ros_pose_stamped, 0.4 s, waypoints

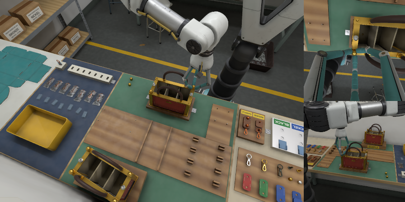R 306 -151 132, 0 0 -100, -28 -96 0, 10, tips 0 -12 199, 12 4 199, -7 6 199. Base. Camera 773 -84 740, -44 -28 -86, -49 87 -4
pose: {position: {x: 0.3055, y: -0.1512, z: 0.1319}, orientation: {x: -0.990, y: 0.142, z: 0.000, w: 0.002}}
gripper: {position: 0.0099}
thumb: {thumb_x: 0.0000, thumb_y: -0.0121, thumb_z: 0.1986}
index: {index_x: 0.0117, index_y: 0.0043, index_z: 0.1992}
middle: {middle_x: -0.0070, middle_y: 0.0063, middle_z: 0.1988}
base: {forward: 0.0000, left: 0.0000, turn_left: 0.000}

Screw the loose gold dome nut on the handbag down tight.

pose: {position: {x: 0.3056, y: -0.1517, z: 0.1328}, orientation: {x: -0.985, y: 0.170, z: -0.002, w: 0.001}}
gripper: {position: 0.0000}
thumb: {thumb_x: 0.0000, thumb_y: -0.0002, thumb_z: 0.1944}
index: {index_x: -0.0076, index_y: 0.0000, index_z: 0.1921}
middle: {middle_x: 0.0040, middle_y: -0.0077, middle_z: 0.1928}
base: {forward: -0.0001, left: 0.0001, turn_left: 0.000}
